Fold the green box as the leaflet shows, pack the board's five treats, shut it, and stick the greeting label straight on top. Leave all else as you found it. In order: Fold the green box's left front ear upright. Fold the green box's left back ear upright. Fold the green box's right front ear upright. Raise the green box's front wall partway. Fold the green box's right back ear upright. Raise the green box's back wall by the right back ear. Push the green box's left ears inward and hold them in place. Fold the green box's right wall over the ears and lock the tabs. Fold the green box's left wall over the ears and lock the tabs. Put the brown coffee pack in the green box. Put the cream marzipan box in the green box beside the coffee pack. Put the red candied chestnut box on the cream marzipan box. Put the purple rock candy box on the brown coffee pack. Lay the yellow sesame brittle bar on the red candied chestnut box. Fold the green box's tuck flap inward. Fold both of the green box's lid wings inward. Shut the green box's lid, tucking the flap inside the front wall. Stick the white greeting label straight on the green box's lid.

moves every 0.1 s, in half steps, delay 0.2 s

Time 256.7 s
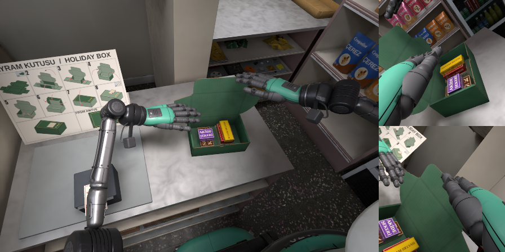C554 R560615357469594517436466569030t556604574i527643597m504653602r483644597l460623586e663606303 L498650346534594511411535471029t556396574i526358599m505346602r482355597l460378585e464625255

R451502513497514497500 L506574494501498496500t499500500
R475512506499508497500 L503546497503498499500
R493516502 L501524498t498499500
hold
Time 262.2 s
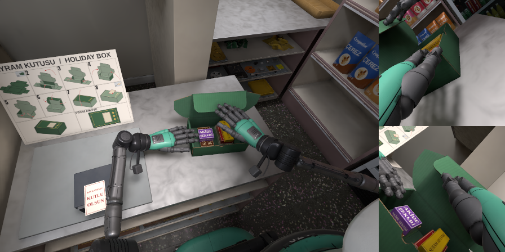C554 R550651352470584544446446565030t556604574i527643597m504654602r482646596l460619589e659625288 L500674345539591514414542472030t555396574i527356596m505347602r482354596l460378585e470631253

Rr500498503 Lr500506507
Lr500507508
R499500502r499497503 Li499502502
R503500499498498499500r499498502 Lr500506507
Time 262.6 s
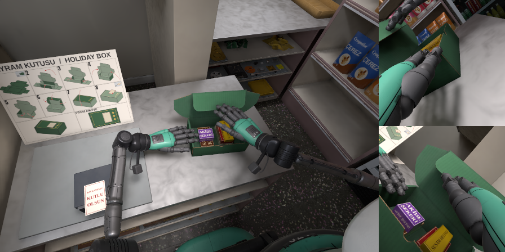C554 R550652352470586541446449567030t556604574i527643597m504653602r483646596l460622586e659625290 L500674345539591514414542472030t555396574i527356596m505347602r482354596l460378585e470631253

R521500488496488499500 Li499502502r501507508
R542500474493476496500r500498503
R558500467491470495500 Li500502502
R562500466491470495500 L499506497i500502502r500508508
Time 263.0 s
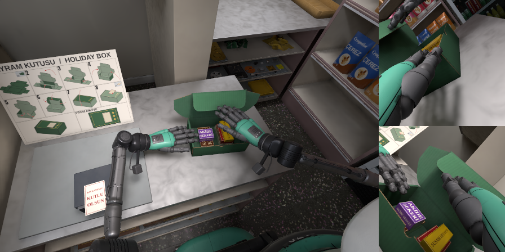C554 R552652351469587538442451565030t556604574i527643597m504653602r482645597l460622586e661622290 L500674345540591514414542472030t555396574i527357597m505347602r482354596l460378585e470631253

R576500475491486495500r499499501 L496492494495496503500i500502503
R594500485489506494500r500500499 L491472491494488504500i500500501
R610500492488524492500r500501498 L474448477493466508500
R615498503489536490500 L460432463493444508500i500499498
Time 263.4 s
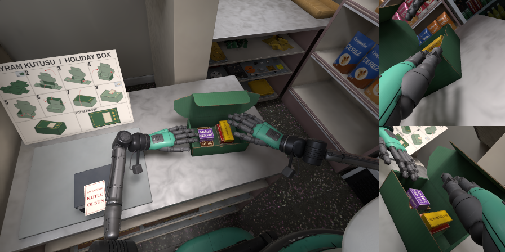C554 R567652344467590529432456559030t556604574i527643597m504653602r482643600l460622586e675604288 L499673344539591514414541470029t555396574i527358599m505347602r483357600l460378585e469631253

R606496529491538491500 L460432468493432508500i500499498r500497497
R594496559492536493500r500501499 L467440485496430507500r500494494
R577496591492530493500 L476454509497430503500
R557496601493522496500 L482466523496430501500
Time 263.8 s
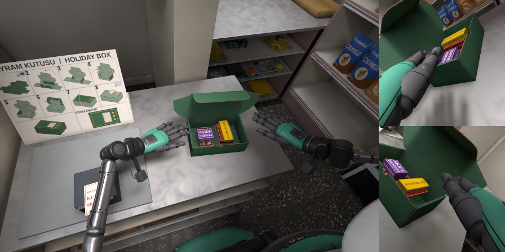C554 R589652348479593529445464576030t556604574i527643597m504653602r482644598l460622586e683581285 L492660339525594523430534437030t556396574i527357597m505347602r483360602l460378585e461630235

R529498571 L487472534496430501500e521518494
R511498529 L486476535497434501500e540532511
L490482524499456502500e534526513
L495494509499480502500
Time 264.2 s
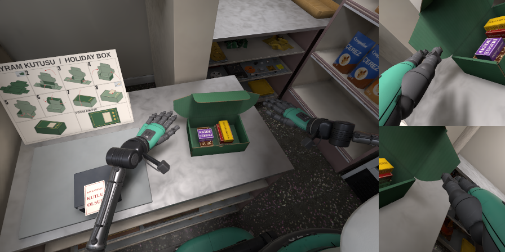C554 R599652364484595527455469584030t556604574i527643597m504653602r482645597l460622586e683581285 L487653344511595529468531410030t556396574i527357597m505347602r483356598l460378585e460630227

hold
R498500499500502500500
hold
L500500500
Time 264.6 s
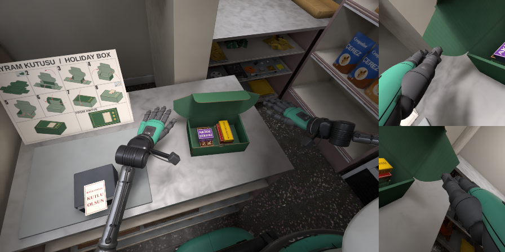C554 R599651364485595527455469583030t556604574i527643597m504653602r482645597l460622586e683581285 L486651346506595530481531407030t556396574i527357597m505347602r483356598l460378585e465634229

R499500502 L499498504
R496500524 L496498524
R492500548e488552511 L492498548
R487500557 L494498557
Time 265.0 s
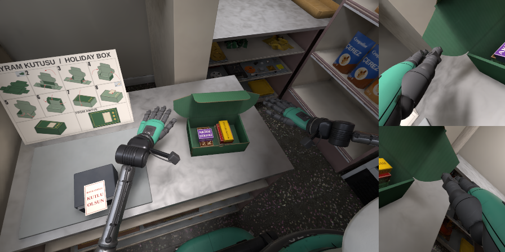C554 R599651364485595527455469584030t556604574i527643597m504653602r482645597l460622586e682582285 L486651347506595530481531407030t556396574i527357597m505347602r483356598l460378585e465634229

R482498549 L499498552501502498500
R478498520 L512498527
R478496497 L522498505
R481498487 L522498492
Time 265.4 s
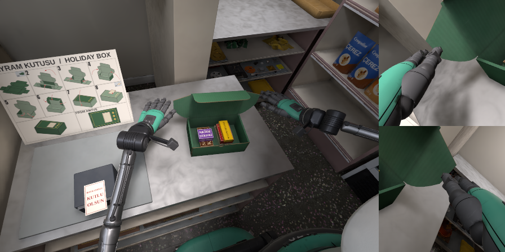C554 R596652374485595527455469584030t556604574i527643597m504653602r482645597l460622586e679593288 L485651358507595530480530407030t556396574i527357597m505347602r483356598l460378585e466633239

R487498487 L516498491
R492500485 L511500487i500501501
R497502478 L511502480
R499504470 L511502472i502501501
